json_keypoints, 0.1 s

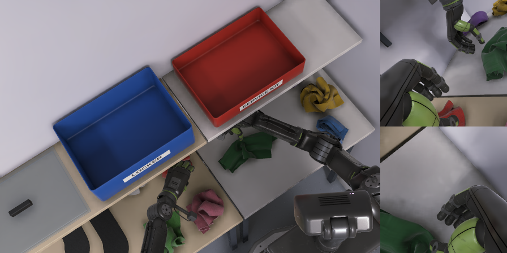R 541 -64 55, -32 -4 -95, 94 11 -33, 31, tips 15 23 124, 21 70 126, 4 70 126, -13 70 121, -28 72 109. L 494 176 106, 24 -35 -91, -52 74 -42, 38, tips 15 -20 124, 20 -73 126, 4 -73 125, -12 -73 122, -27 -76 109. Base. Camera -57 321 1932, 36 -13 -92, -55 -83 -10
{"right": {"points": [580.1, -59.5, 168.9, 517.1, -67.2, 63.8, 565.4, -61.5, 47.1], "thumb": [15.2, 23.4, 124.3], "index": [21.5, 69.6, 125.6], "middle": [3.9, 70.0, 125.7], "ring": [-12.5, 70.4, 121.5], "little": [-27.8, 71.9, 109.2]}, "left": {"points": [465.0, 217.7, 214.7, 479.0, 197.5, 93.7, 508.8, 154.6, 118.1], "thumb": [15.3, -20.2, 124.2], "index": [20.5, -72.7, 125.5], "middle": [4.0, -73.1, 125.5], "ring": [-12.5, -73.1, 122.0], "little": [-27.3, -75.5, 109.1]}, "base": [0.0, 0.0, 0.000]}

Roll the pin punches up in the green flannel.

{"right": {"points": [570.7, -79.0, 191.0, 515.4, -86.5, 81.7, 564.6, -79.8, 68.4], "thumb": [15.4, 23.3, 124.2], "index": [21.4, 69.7, 125.6], "middle": [4.0, 70.1, 125.7], "ring": [-12.5, 70.8, 121.5], "little": [-27.8, 72.1, 109.2]}, "left": {"points": [465.0, 217.3, 214.7, 478.8, 197.4, 93.6, 508.9, 154.0, 118.2], "thumb": [14.7, -19.2, 124.4], "index": [20.5, -72.8, 125.5], "middle": [4.1, -73.4, 125.4], "ring": [-12.4, -73.2, 122.0], "little": [-27.0, -75.8, 109.0]}, "base": [0.0, -0.1, 0.000]}
